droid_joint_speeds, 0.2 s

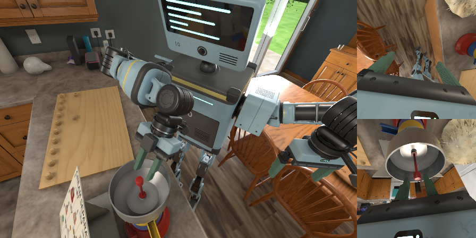R joints 130 1 -94 80 -92 90 -97, 492 55 380, 56 -7 -83, 10 99 -2, 36. L joints 17 116 22 115 128 -104 63, 271 404 389, 0 0 -100, 49 -87 0, 110. Torso joints 514. Base. Camera 649 237 797, -63 -36 -69, -54 84 6

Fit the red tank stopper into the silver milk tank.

[0.29, 0.26, 0.16, 0.57, 0.26, 0.21, 0.29, 0.67, 0.01, 0.01, 0.01, 0.00, 0.01, 0.00, 0.00, 0.00, -0.003, 0.000, 0.000, 0.00]
